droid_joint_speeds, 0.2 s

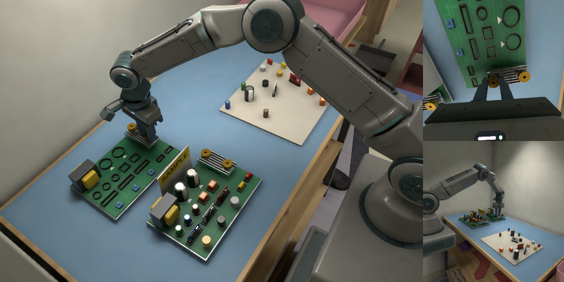R joints 7 56 26 70 -25 59 -59, 697 81 63, 0 0 -100, 99 -15 0, 25. Torso joints 458. Base. Camera 164 503 774, 39 -52 -76, -84 -54 -6

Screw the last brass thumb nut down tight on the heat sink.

[-0.22, -0.06, -0.42, 0.00, 0.38, -0.08, 1.78, 0.82, 0.000, 0.000, 0.000, 0.00]
